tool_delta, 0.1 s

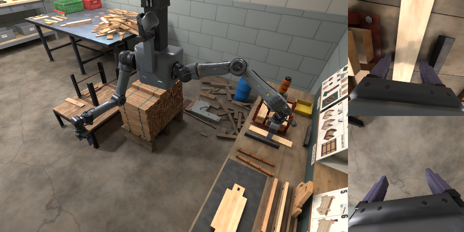R -666 1142 977, 0 100 0, 89 0 -45, 94. L 626 879 822, 0 100 0, -58 0 -82, 71. Base. Camera 1746, 1 66 75, 100 -2 0

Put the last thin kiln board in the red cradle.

R500500500 L500499501500500500500 B500500500
